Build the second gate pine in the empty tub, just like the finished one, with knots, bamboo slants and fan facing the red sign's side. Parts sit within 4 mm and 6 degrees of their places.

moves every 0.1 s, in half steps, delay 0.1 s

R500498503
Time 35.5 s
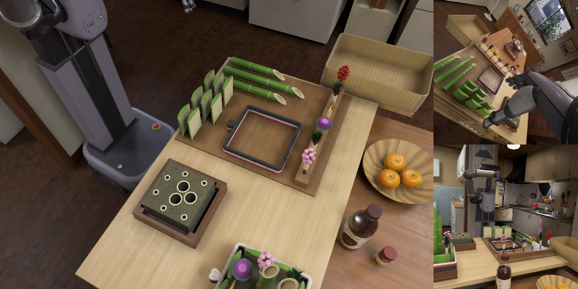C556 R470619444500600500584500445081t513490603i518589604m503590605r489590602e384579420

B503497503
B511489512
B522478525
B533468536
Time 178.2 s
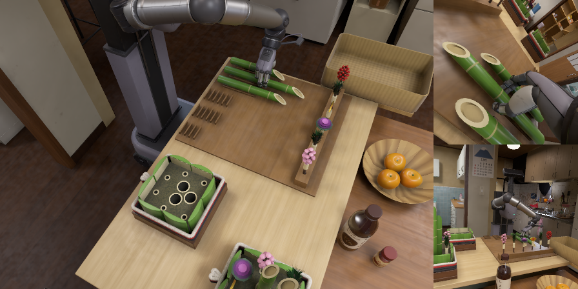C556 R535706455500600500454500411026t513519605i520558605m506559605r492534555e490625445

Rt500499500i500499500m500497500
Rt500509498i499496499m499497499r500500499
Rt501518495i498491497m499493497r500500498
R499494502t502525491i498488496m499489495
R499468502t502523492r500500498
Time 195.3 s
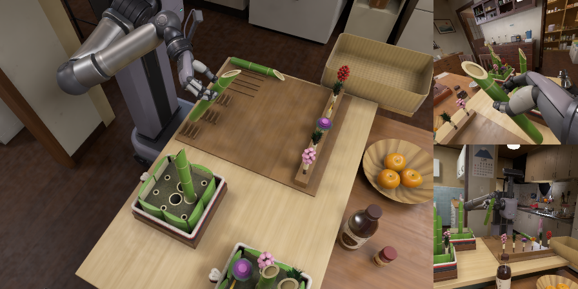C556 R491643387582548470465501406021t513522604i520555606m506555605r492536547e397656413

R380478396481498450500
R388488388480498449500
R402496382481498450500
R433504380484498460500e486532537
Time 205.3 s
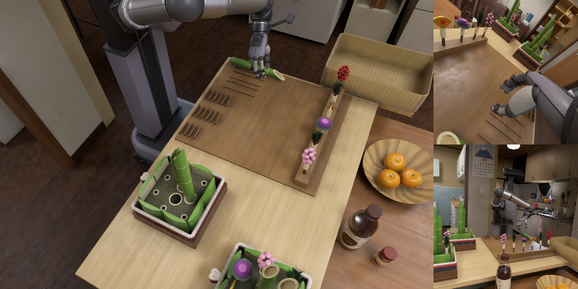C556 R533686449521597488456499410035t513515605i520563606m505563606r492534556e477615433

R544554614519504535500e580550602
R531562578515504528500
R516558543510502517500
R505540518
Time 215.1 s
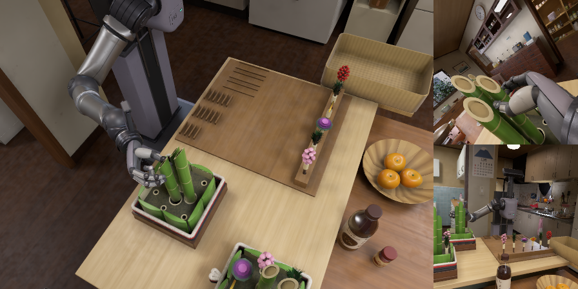C556 R464657340594501467467503406021t513522604i520556606m505556605r491536547e388684432

R500484503
hold
hold
R503496502
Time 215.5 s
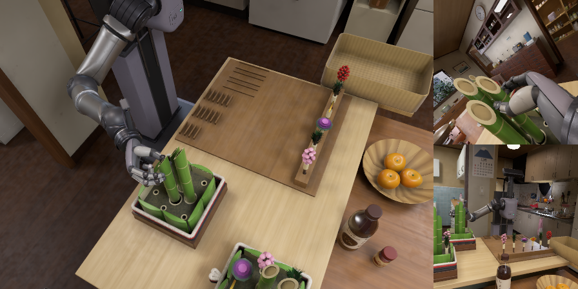C556 R464655340594500467467503406021t512522604i519556606m505556605r491536547e388683432

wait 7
R500500500
R500504500
R500508500
R502512501
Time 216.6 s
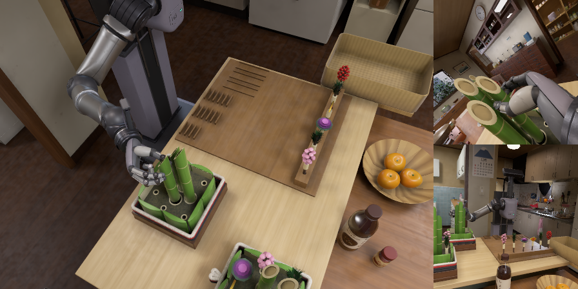C556 R464655340594500467467503406021t512522604i519556606m505556605r491536547e388683432

R500512503
R500512503
R500512503
R502514501
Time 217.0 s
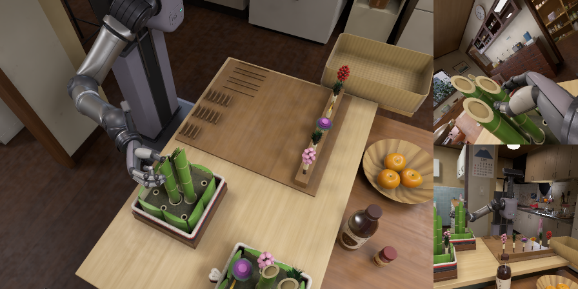C556 R464657340594501467467503406021t512522604i519556606m505556605r491536547e388683432

R502514501
R502514501
R502514501
R502514501
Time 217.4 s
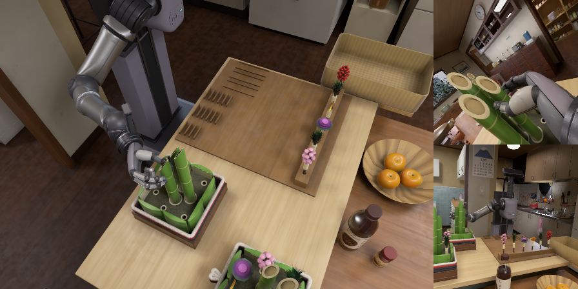C556 R464659340594500467467503406021t512522604i519556606m505556605r491536547e388684433

R502514501
R500514503
R500514503499500502500
R500514503
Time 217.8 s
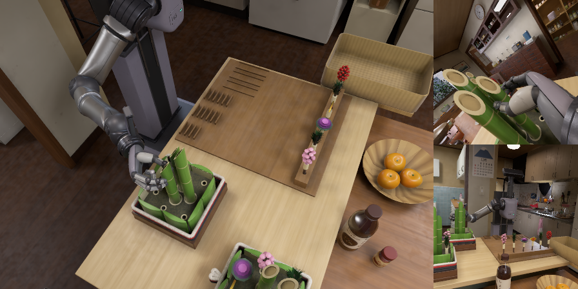C556 R464662340594500467467503406021t512522604i519556606m505556605r491536547e388685434

R502514501
R502514501
R502514501
R502514501
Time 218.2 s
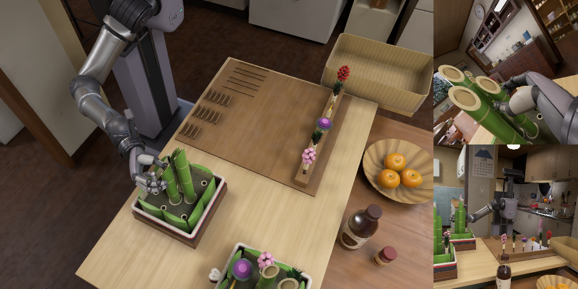C556 R464664340594501467467502406021t512522604i519556606m505556605r491536547e388686434

R499514502
R499512502
R499514502
R502514501
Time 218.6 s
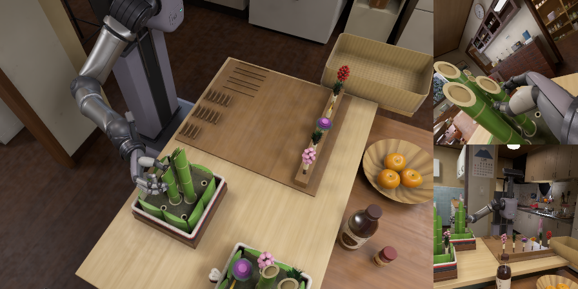C556 R464666340594501467467502406021t512522604i519556606m505556605r491536547e388687435

R502514501499500502500
R502514501
R502514501
R502514501
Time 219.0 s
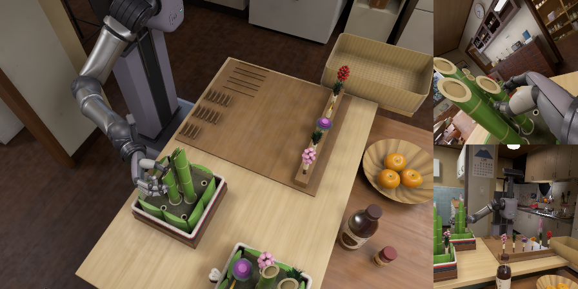C556 R464669340594501467467502406021t512522604i519556606m505556605r491536547e388687436

R502514501
R502510501
R500506503
hold
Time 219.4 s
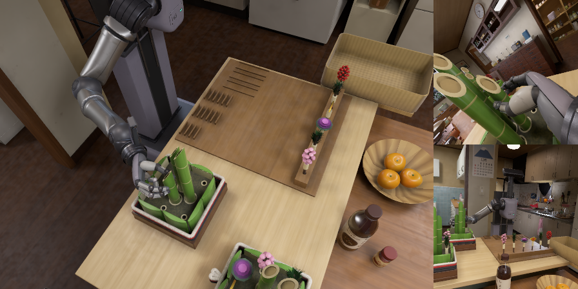C556 R464671340594501467467501406021t512522604i519556606m505556605r491536547e389688436

hold
hold
Rt502518495i499490497m499492497
Rt501506499i500496499m500497499
Rt500499500i500501500m500501500
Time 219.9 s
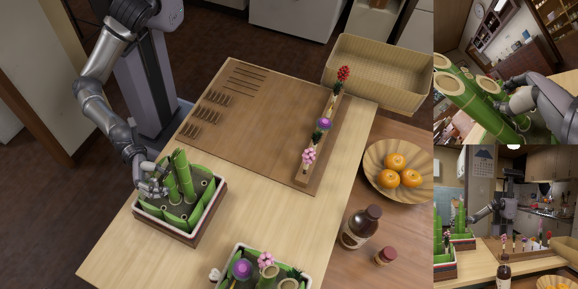C556 R464672340594501467467501406021t512522604i519556606m505556605r491536547e389688436

Rt500498500i500502500m500502500
Rt500498500i500504500m500504500
hold
Rm500501500
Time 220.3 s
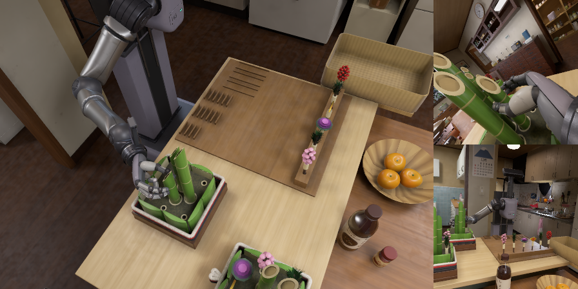C556 R464672340594501467467501406027t512519605i520559606m505559605r491536547e389688436

hold
R497498500r500499504
R479496502
R456494503r500499504
R437492507r501499504
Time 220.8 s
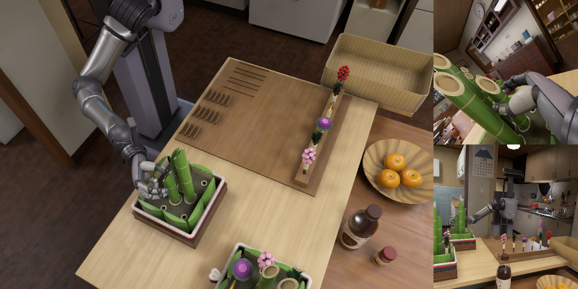C556 R463672340594501467467501406029t512518605i520560606m505559605r491536549e388688437

R434488507r501499504
R451490507
Rr500499502
hold
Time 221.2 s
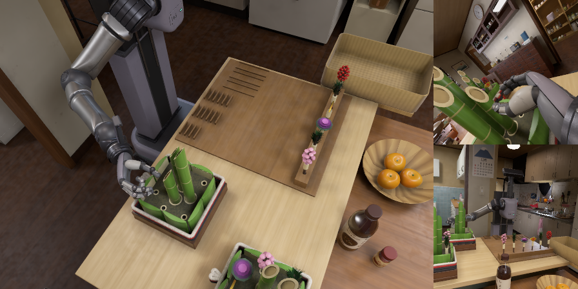C556 R454670341594501467467501406029t512518605i520560606m505559605r492534554e381682440

R497498500
Rr500500501
hold
hold
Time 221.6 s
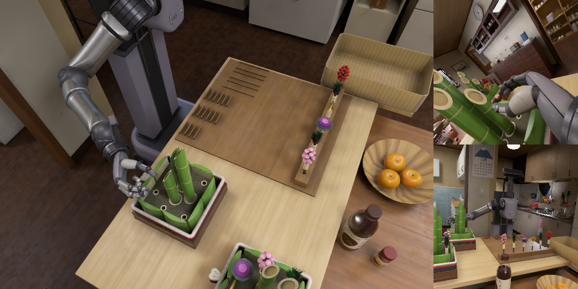C556 R452670341594501467467501406029t512518605i520560606m505559605r492534555e379681440

hold
R501500498500488500500t501498500i500503500m500503501
R499500494499476502500
R500500490499466502500m500503500
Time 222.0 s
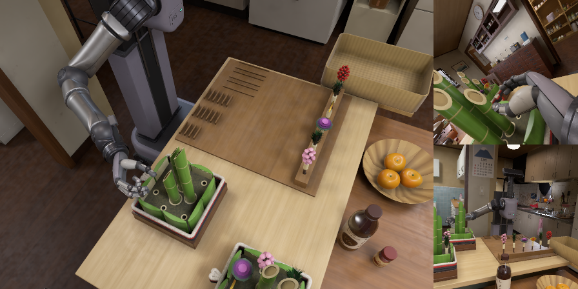C556 R452670341595501467467501405029t512518605i520560606m505560605r492534556e379680440

R502498490499460502500t500499500
R509500491500454500500
R511502491502450501500
R512506494500448503500
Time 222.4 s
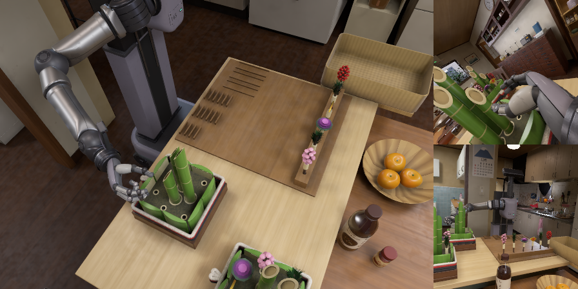C556 R452670340599502486486500401034t513516605i520563606m505563605r492534556e375656432

R510506492500448503500
R507506493500448503500
R507504493499448502500
R508506489500452503500
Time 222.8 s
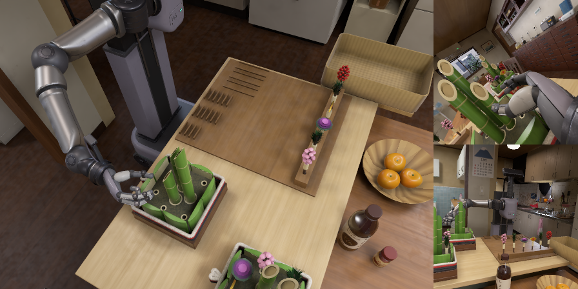C556 R453670339599502513513500401034t513516605i520563606m505563605r492534556e383646422

R511506484499462502500
R513506482499472502500
hold
R506500495500492500500
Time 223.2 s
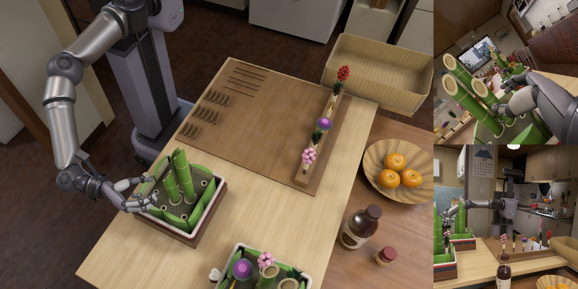C556 R454672337594503535535500406034t513516605i520563606m505563605r492534556e395648414

hold
hold
hold
hold
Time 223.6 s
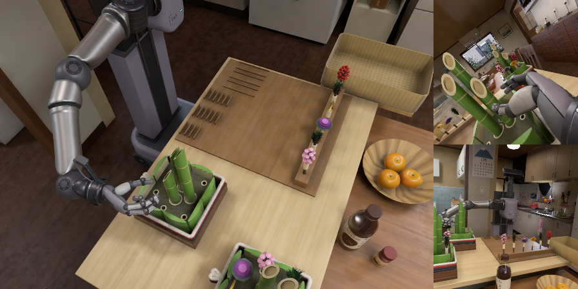C556 R455672336592503538538500407034t513516605i520563606m505563605r492534556e399649412

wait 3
R513496509
R527496514
R536496518
R542496520
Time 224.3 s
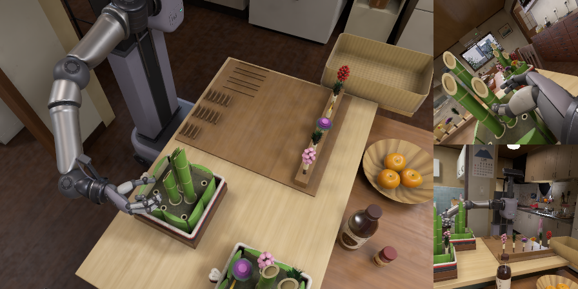C556 R457672337592503538538500407034t513516605i520563606m505563605r492534556e398649412

R541498519
R539498520
R528498515
hold
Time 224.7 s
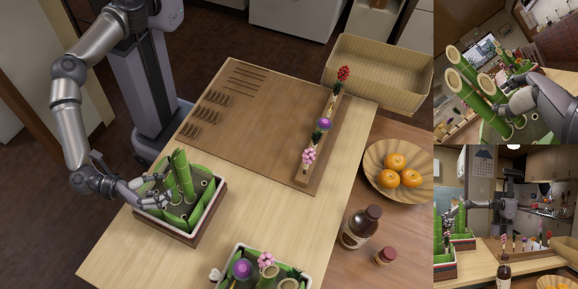C556 R463672340592503538538500407034t513516605i520563606m505563605r492534556e397648413

hold
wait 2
Rt500506500i500493500m500495500
hold
Ri500493499
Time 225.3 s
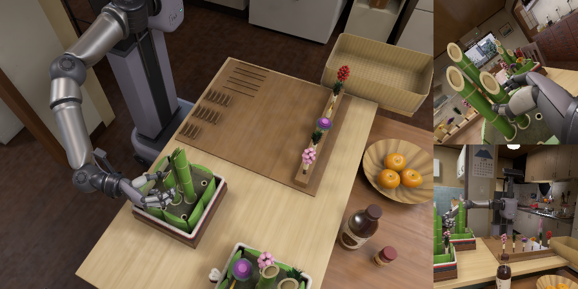C556 R464672341592503538538500407032t513517605i520562606m505562605r492534556e396648413

Rt500505500i500493499m500495500
Rt500500499i500498500
Rt500502500i500499500m501500500
Rt500507498i499497499m500499499r500500499
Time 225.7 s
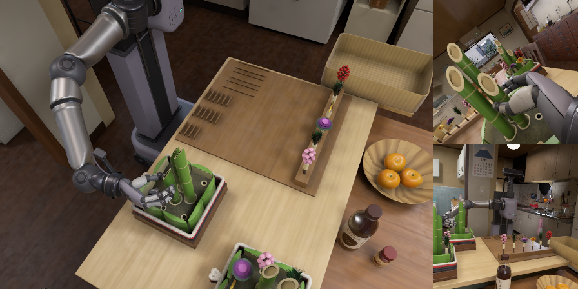C556 R464672341592503538538500407024t513520605i520556606m505557606r492534556e396648413

Rt501512497i499495498m500497498r500500497
Rt501513497i499494498m500495498
Ri499493498
R502498501500504500500r500500498
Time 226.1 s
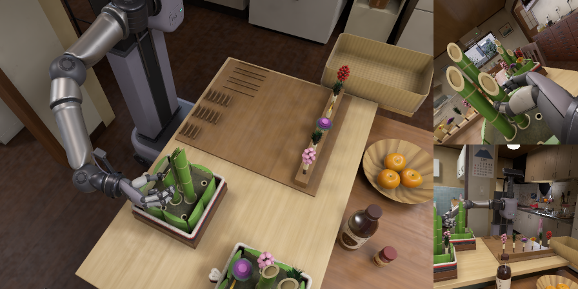C556 R464672341592503538538500407023t513522604i520556605m505557605r492534553e396648413

R500498503500510500500r500500498
R501498506500516500500r500500498
R501498506500520500500
R501498506500518500500r500500498
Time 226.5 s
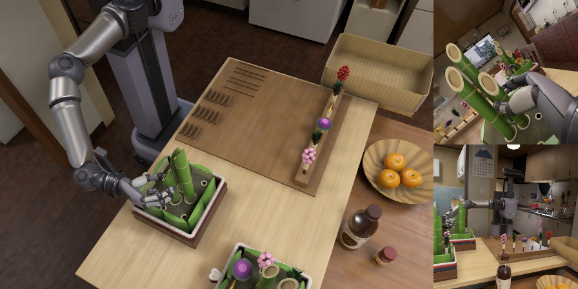C556 R464672340594503534534500406022t513522604i520556605m506557605r492534551e394648414

hold
Rt501506499i500497499m500498499r500500499
R500498503t501500500i500500501m500499500r500500501
R500498503500502500500t500499500i500502500m500502500
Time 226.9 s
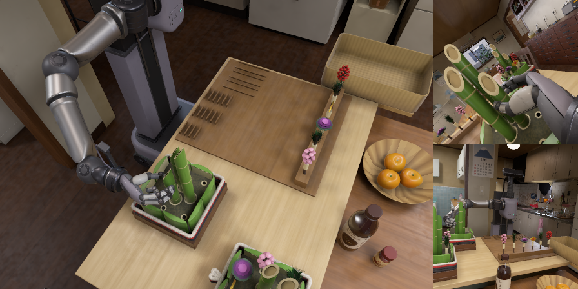C556 R464672341596503527527500404023t513521604i520556605m506557605r492534549e391647416

Rt500497500i500503500m500503500
Rt500496500i500504500m500504500
Ri500504500m500504500
Rt500497500m500502500r500500502
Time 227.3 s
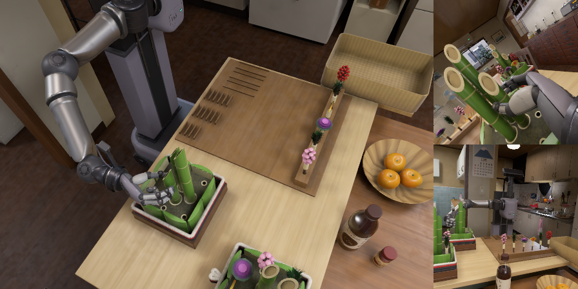C556 R464672341596503526526500403029t513519605i520560606m506560605r492534551e390647417

Rr500500503
Rr500500504
hold
R493498500r500500502
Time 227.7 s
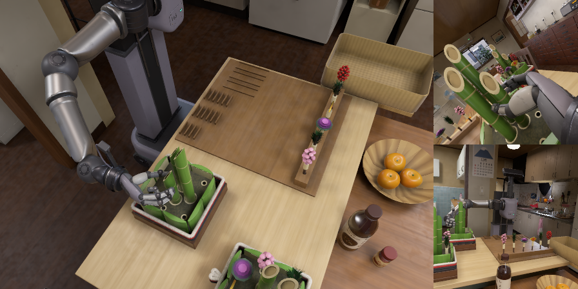C556 R464672341596503526526500403034t513516605i520562606m506562605r492534553e390647417

R479498495
R462500491m500501500
R454500489
R449500489
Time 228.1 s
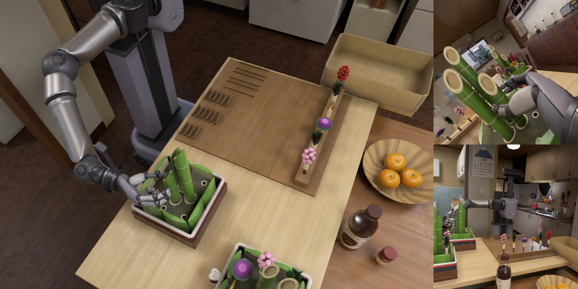C556 R462672340596503526526500403034t513516605i520562606m506562605r492534555e390647417

R449498489
R456498489
hold
hold
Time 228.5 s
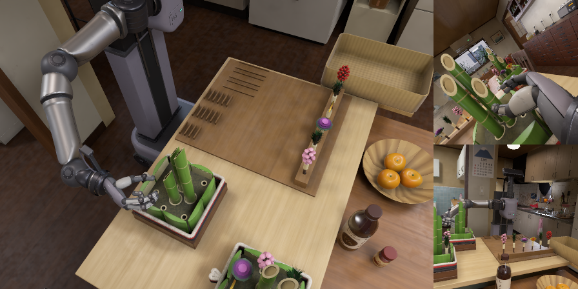C556 R454672338596503526526500403034t513516605i520562606m506563605r492534555e390647417

hold
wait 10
Rt500499500i500502500m499499500
Rt500494501i499508501m499492497
Rt500485501i496518501m499479483
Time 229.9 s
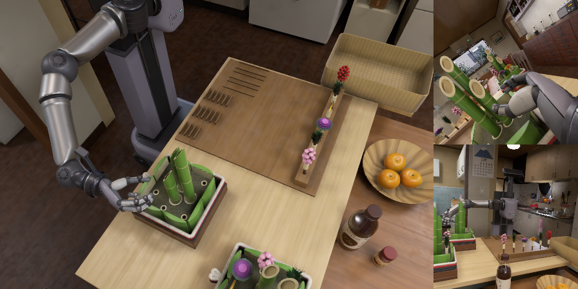C556 R452672337596503526526500403035t513515605i520563606m505563605r492534555e390647417

Rt500478499i494522499m500475466
Rt500479498i495518497m500482465
Ri498510497m500493478
Ri498504498m501500490
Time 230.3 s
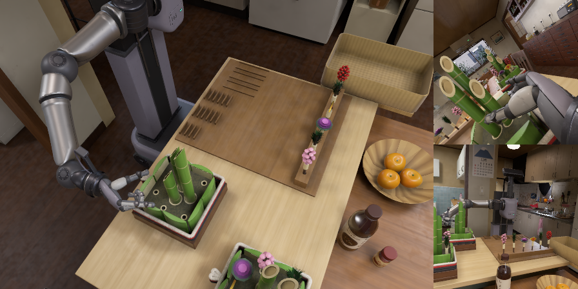C556 R452672337596503526526500403056t512493604i514587605m505536570r492534555e390647417

Rm500501495
hold
Rm500500498
hold
hold
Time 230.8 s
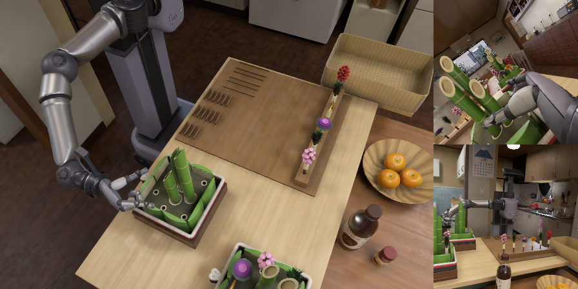C556 R452672337596503526526500403059t512489603i513586605m505537563r492534555e390647417

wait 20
R505498538499506504500t500510501i500495500
R509498577496512509500t500517501i500488500e429474560
R512496618495518514500e397468594
R517492644496520517500t500512500e397472609
R529494654497520518500t500513500i500492499e407486615
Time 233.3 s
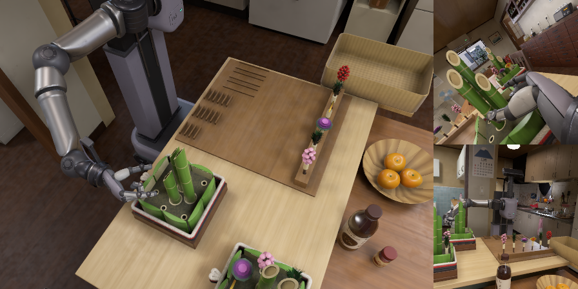C556 R453672345597506521521500402039t513503604i513574606m505537563r492534555e381645424

R547498653497520518500t500514500i500488500
R576504636497520518500t500512500i500487500
R602508616499520519500t500499500i500497500
R627512591501520520500t501509498i501490498m500500499r500500499
